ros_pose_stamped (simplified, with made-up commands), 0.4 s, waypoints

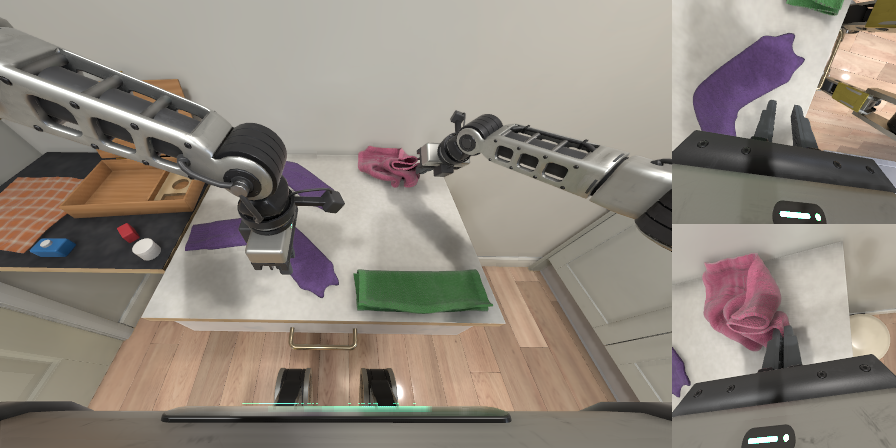R 635 -245 162, 54 16 -82, 11 -99 -13, 3. L 308 86 220, 0 0 -100, -100 1 0, 22. Base. Head 0 52. Camera 115 0 572, 62 0 -79, 0 -100 0
right_pose: {position: {x: 0.6347, y: -0.2453, z: 0.1624}, orientation: {x: -0.955, y: -0.034, z: -0.286, w: 0.076}}
right_gripper: {position: 0.0027}
left_pose: {position: {x: 0.3085, y: 0.0864, z: 0.2200}, orientation: {x: 0.702, y: -0.712, z: 0.000, w: 0.001}}
left_gripper: {position: 0.0220}
base: {forward: 0.0000, left: 0.0000, turn_left: 0.000}
head: {pan: 0.001, tilt: 0.907}

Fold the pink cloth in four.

right_pose: {position: {x: 0.6107, y: -0.2260, z: 0.2692}, orientation: {x: -0.956, y: 0.167, z: -0.233, w: 0.062}}
right_gripper: {position: 0.0006}
left_pose: {position: {x: 0.3085, y: 0.0866, z: 0.2200}, orientation: {x: 0.702, y: -0.712, z: 0.000, w: 0.001}}
base: {forward: 0.0001, left: 0.0000, turn_left: 0.000}
head: {pan: -0.001, tilt: 0.906}
